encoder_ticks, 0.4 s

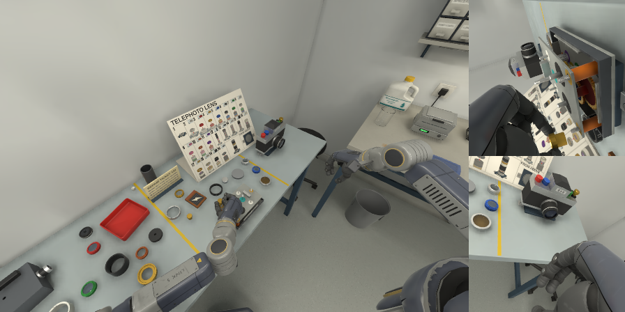R joints 86 73 -87 96 74 -58 -1, 484 -399 191, 0 0 -100, 99 17 0, 21, tips 14 29 124, 23 64 125, 7 65 125, -10 40 66, -21 39 60. L joints 33 17 -97 92 -50 -57 2, 487 -4 92, 79 46 -41, -50 87 0, 8, tips 14 -31 124, 15 -62 125, 7 -45 64, -10 -42 58, -21 -41 52. Torso joints 688. Base. Camera 114 -11 702, 70 -8 -71, -11 -99 0
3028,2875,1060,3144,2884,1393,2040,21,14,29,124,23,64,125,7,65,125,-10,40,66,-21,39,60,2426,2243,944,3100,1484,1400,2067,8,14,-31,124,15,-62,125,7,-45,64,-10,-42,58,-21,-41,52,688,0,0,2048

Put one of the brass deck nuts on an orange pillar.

3028,2875,1060,3143,2885,1393,2039,21,15,29,124,23,65,126,7,65,125,-10,40,65,-21,40,59,2418,2244,948,3090,1477,1406,2074,0,14,-37,122,16,-55,123,7,-45,64,-10,-42,57,-21,-41,52,688,0,0,2048
